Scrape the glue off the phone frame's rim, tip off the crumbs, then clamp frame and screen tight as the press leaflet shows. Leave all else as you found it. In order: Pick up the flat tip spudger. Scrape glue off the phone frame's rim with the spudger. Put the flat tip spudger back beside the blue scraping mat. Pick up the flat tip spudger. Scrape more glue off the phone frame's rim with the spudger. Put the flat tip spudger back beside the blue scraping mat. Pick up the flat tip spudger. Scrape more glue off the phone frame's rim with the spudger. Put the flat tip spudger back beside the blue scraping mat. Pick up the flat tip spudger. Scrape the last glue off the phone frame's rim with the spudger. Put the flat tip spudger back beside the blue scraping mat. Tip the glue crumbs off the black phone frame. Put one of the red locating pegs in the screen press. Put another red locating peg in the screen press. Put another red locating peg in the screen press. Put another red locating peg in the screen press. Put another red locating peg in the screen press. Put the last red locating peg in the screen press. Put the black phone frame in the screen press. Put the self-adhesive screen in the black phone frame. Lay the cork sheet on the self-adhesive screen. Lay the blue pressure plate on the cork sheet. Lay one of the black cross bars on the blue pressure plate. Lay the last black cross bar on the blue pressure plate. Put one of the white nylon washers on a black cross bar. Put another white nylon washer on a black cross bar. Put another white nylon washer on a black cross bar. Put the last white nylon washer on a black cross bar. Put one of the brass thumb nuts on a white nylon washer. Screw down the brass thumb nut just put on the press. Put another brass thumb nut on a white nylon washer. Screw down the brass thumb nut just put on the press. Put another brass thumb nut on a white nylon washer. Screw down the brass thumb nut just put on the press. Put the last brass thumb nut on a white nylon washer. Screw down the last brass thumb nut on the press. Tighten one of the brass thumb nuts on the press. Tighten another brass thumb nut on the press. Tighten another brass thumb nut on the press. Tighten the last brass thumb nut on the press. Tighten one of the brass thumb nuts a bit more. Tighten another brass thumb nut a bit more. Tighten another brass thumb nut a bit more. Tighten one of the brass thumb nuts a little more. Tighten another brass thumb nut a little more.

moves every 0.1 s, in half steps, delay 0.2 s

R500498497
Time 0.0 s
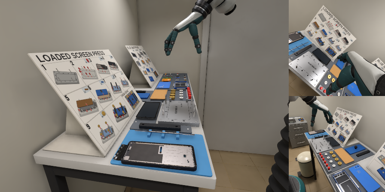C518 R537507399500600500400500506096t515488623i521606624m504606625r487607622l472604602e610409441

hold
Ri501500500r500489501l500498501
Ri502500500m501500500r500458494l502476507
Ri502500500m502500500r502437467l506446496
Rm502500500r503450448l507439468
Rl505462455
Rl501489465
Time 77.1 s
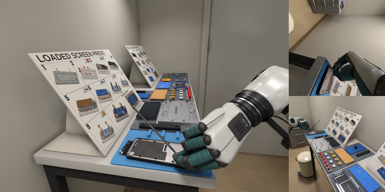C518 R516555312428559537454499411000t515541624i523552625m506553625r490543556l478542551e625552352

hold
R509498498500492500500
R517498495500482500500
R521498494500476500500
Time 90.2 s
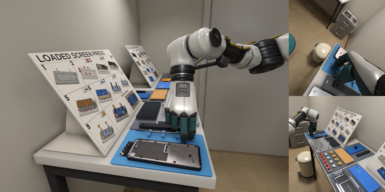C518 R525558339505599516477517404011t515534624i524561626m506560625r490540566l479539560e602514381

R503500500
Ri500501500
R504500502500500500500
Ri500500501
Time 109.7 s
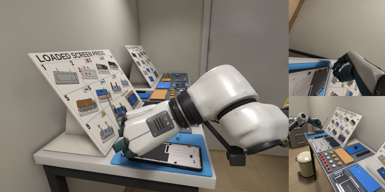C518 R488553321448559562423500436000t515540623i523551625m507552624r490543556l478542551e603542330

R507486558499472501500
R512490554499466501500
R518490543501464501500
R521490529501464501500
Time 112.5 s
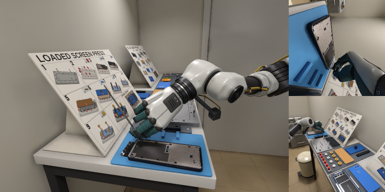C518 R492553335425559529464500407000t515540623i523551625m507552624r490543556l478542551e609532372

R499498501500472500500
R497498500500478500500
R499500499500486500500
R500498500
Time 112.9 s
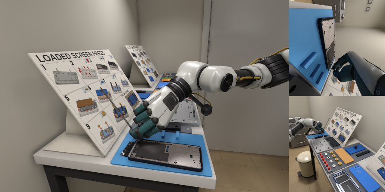C518 R491553335421559515482500402000t515540623i523551625m507552624r490543556l478542551e608526378

R501500501500498500500
R501500501
R503502500
Rt503513496
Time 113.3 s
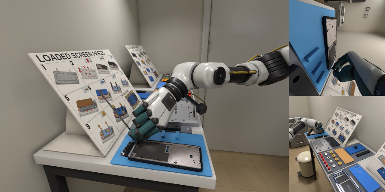C518 R490554335420559509488500401000t515540623i523551625m507552624r490543556l478542551e607524378

hold
hold
hold
hold
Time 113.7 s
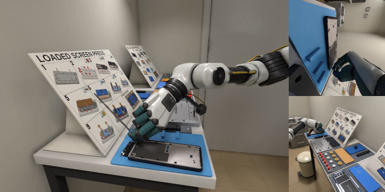C518 R490555335420559509488500401000t515540624i523551625m507552624r490543556l478542551e607525378

hold
R503492500
R504488502
R503488500
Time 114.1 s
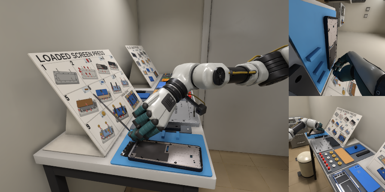C518 R490555335420559509488500401000t514541624i523551625m507552624r490543556l478542551e607525378

hold
R500494497
hold
hold
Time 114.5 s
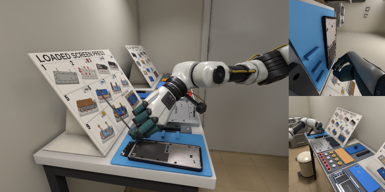C518 R490554335420559509488500401000t515541624i523552625m507552624r490543556l478542551e607524379

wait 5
R501498499
R501500499
R501500499
R501500499
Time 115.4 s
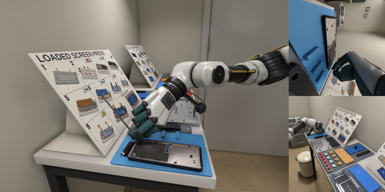C518 R490554335420559509488500401000t515541624i523552625m507552624r490543556l478542551e606524378

R500500500
R501500501
R503500500
hold
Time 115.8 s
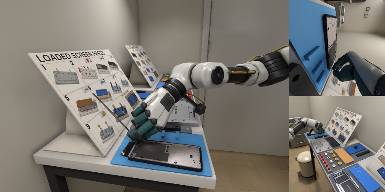C518 R490554335420559509488500401000t515541624i523552625m507552624r490543556l478542551e606525377

hold
hold
hold
hold
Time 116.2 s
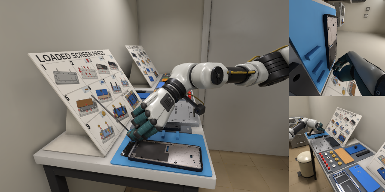C518 R489555335420559509488500401000t514541624i523552625m507552624r490543556l478542551e606525377

R506498503
R505498506
R505498506
R505500506
R505498506
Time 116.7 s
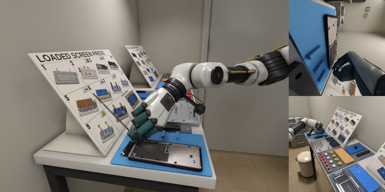C518 R490555336420559509488500401000t514541624i524552625m507552624r490543556l478542551e606524378

R507498505
R507498505501502501500t503513495m499494497
R508500503501504501500
R510500502500510500500
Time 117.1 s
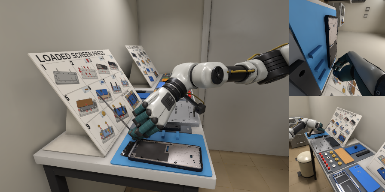C518 R490555337420559509488500401000t515541624i524553625m507552624r490543556l478542551e607523379

R511500498500512500500
R513500496500514500500
R513500496500514500500
R513500496500514500500
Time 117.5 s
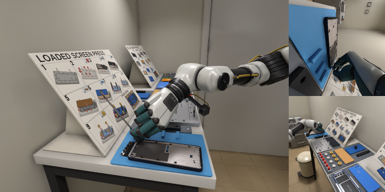C518 R492555337420559515482500402000t515541624i524553625m506552624r490543556l478542551e608525379

R513498496500514500500
R513498496501512499500
R513500496501512499500
R510498499500508500500
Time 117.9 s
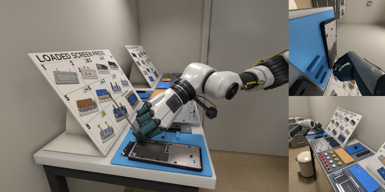C518 R494555337422559522472499404000t515541624i524553625m506552624r490543556l478542551e611528378

R507498499
hold
hold
hold
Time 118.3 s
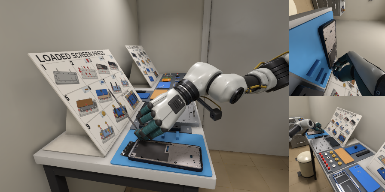C518 R495555336423559526468500405000t515541624i524553625m506552624r490543556l478542551e612530377

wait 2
R503494497
R502492496
R502488493
R500486494501498501500
R494490497501488501500
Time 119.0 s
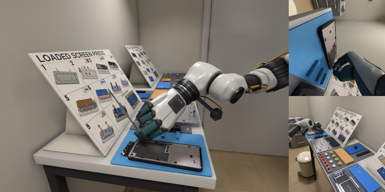C518 R495554336424559526468500405000t515541624i524553625m506552624r490543556l478542551e611530377

R490494501500478500500
R486494502500472500500
R486494502500474500500
R489494500499482501500t502512495i498492497m499495497
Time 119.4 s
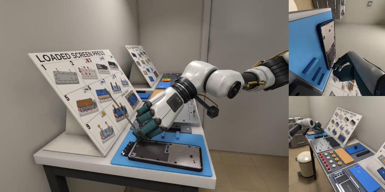C518 R493554335422559520475500403000t515541624i524553625m506552624r490543556l478542551e610528378

R496498498
R499498499
hold
hold
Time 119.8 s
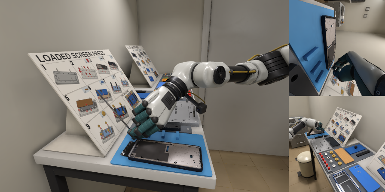C518 R490553335420559509488500401000t515541624i524552625m506552624r490543556l478542551e607524378

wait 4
R503496500m500496498
R501498501
hold
R501498501
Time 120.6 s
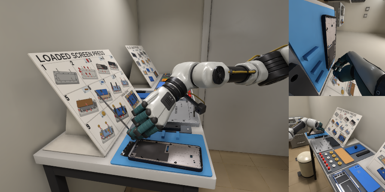C518 R490554335420559509488500401000t515541624i523552625m506552624r490543556l478542551e606524378

R503500503
hold
R501500501
R501502501
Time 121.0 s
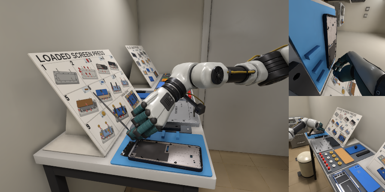C518 R490554336420559509488499401000t514541623i523552625m506553624r490543556l478542551e606524378

hold
hold
hold
hold
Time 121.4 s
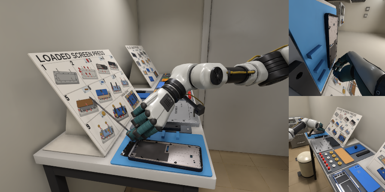C518 R489555336420559509488500401000t514541623i523552625m506553625r490543556l478542551e606524378

hold
hold
R506498503
R508498506
R507498507
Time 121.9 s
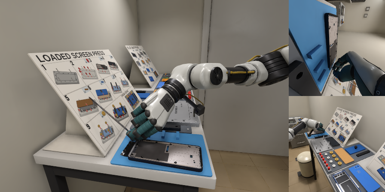C518 R489555336420559509488500401000t514541623i523552625m506553625r490543556l478542551e606524378

R505498506
R506498503
R506498503
R507498505
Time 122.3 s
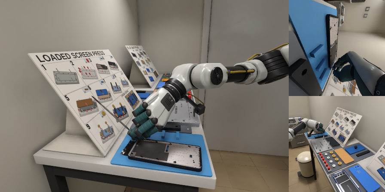C518 R490555337420559509488499401000t514541623i524552625m506553625r490543556l478542551e607523379

R510498505
R510496502
R510496499
R509496498500504500500
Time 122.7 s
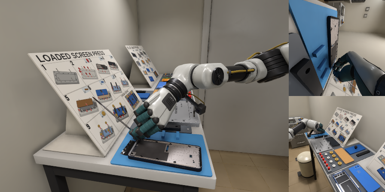C518 R491555338420559509488499401000t514541623i524552625m506553625r490543556l478542551e608522381

R509498498
R510498496500504500500t502511496i498491496m500494497
R511498498500506500500
R513498496500508500500
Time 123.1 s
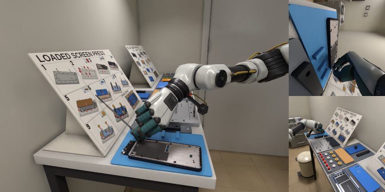C518 R492555338420559511486499401000t514541623i524552625m506553625r490543556l478542551e609522381

R513498496501508499500
R512498495501508499500
R513498493500508500500
R510498496500506500500t503512496i498493497
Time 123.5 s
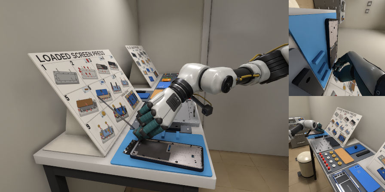C518 R494555338421559515481500402000t514541623i524551625m506553624r490543556l478542551e610524382

hold
hold
hold
hold
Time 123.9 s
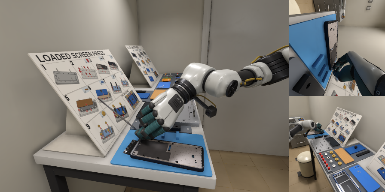C518 R495555337422559518478500403000t514541624i523551625m506553625r490543556l478542551e611525381

hold
hold
R504496499501512501500
R504496499501522501500
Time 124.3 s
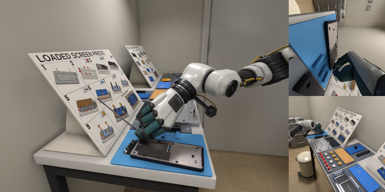C518 R495555337422559518478500403000t514541624i523551625m506553625r490543556l478542551e611525381

R504496499499528501500
R503498500499528501500
R504498502500526500500
R506498500501522501500
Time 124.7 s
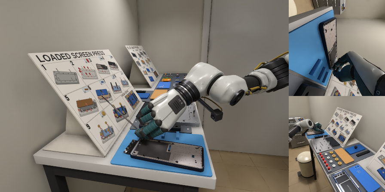C518 R495555338425559530463500407000t514541624i523551625m506553625r490543556l478542551e612530377

R506496500501522501500
R506498500500520500500
R507498499500516500500
R509498498t504512496m499493496
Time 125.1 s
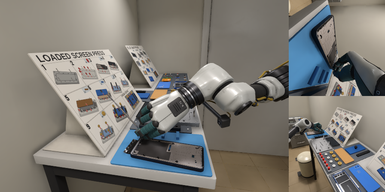C518 R496555338431559542448500415000t514541624i523551625m506553625r490543556l478542551e613536371

R509496498500506500500
R509498498
R507498499500502500500
hold
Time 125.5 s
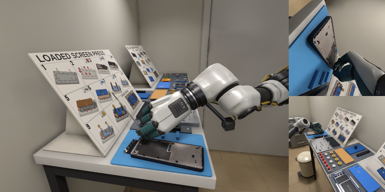C518 R497555338434559546442500418000t514541624i523552625m506553624r490543556l478542551e613538368

hold
hold
hold
hold
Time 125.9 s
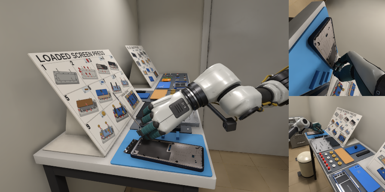C518 R497555338434559546442500418000t514541624i523552625m506553624r490543556l478542551e614539367

hold
R504496499
R507496499501502501500
R510498499
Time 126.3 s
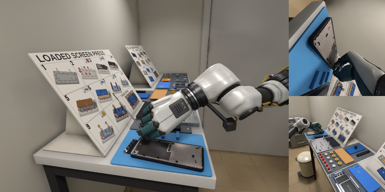C518 R497555338434559546442500418000t514541624i523552625m506553624r490543556l478542551e614539367

R510498499500502500500
R511498498m500494497
R511498498
R513498496
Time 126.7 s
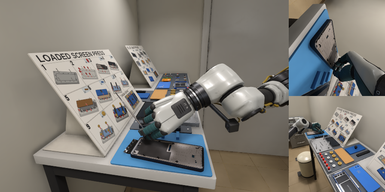C518 R499555338435559548441500419000t514541624i523552625m506552624r490543556l478542551e614539367

R513498496
R513498496
R513498496
R510498496
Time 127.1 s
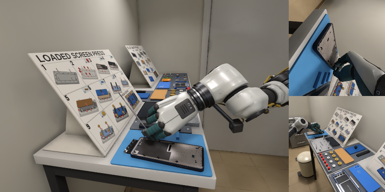C518 R501555337435559548441499419000t515541624i523552625m506552624r490543556l478542551e616539368

hold
hold
hold
hold
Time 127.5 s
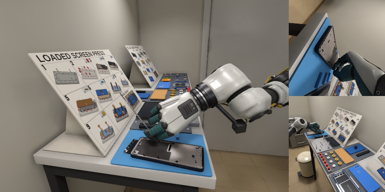C518 R502555337435559548441500419000t515541624i523552625m506552624r490543556l478542551e616540369

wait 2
R503490497
R502484493
R495482494
R487486495
R479490501500498500500
R472494504500496500500
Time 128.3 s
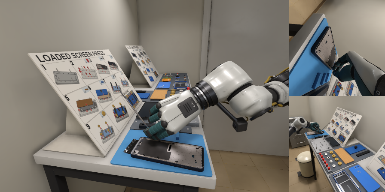C518 R501554336435559548441500419000t515541624i523552625m506552624r490543556l478542551e616540368

R468494510501496501500
R470494509501496501500
R483494505
R496496501500498500500
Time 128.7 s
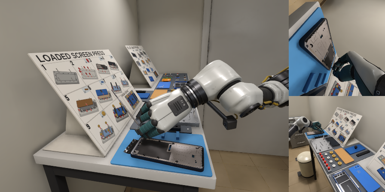C518 R496553337434559546442500418000t515541624i523552625m506552624r490543556l478542551e612539365

hold
hold
hold
hold
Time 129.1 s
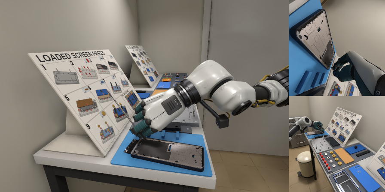C518 R493553338433559546444500417000t515541624i523552625m506552624r490543556l478542551e610538365

hold
R501500504
R501504510
R504504510
R504502504
R504500502
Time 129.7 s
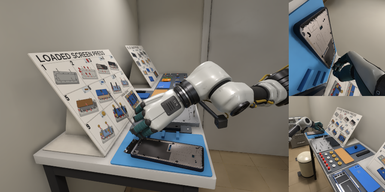C518 R493554339433559546444500417000t515541624i523552625m506552624r490543556l478542551e610538365

R503500503
R504500504
R504500504t502512495
R504500502
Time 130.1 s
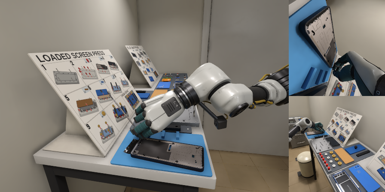C518 R493555340433559545444500417000t515541624i523552625m506552624r490543556l478542551e611538366

hold
hold
hold
hold
